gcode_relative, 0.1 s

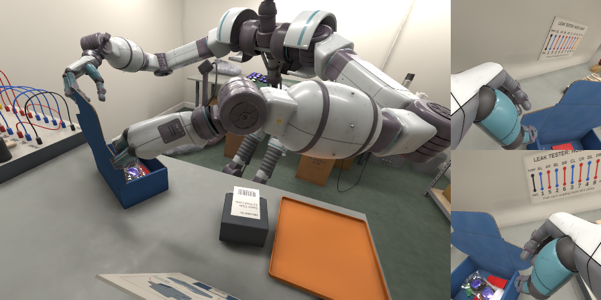R 747 -219 235, -8 67 -73, 99 14 3, 30, tips 21 33 153, 30 83 155, 6 84 154. L 772 204 240, 3 -74 -67, -100 -5 1, 30, tips 21 -32 153, 30 -83 155, 6 -83 154. Base. Camera 918 604 491, -62 -59 -51, -72 69 9

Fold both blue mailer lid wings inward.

T1 G91 G1 X15.9 Y0.3 Z1.8 A1.3 B0.6 C-1.7 S30.2
T2 G91 G1 X8.7 Y-0.9 Z0.2 A-0.2 B0.1 C0.0 S30.4
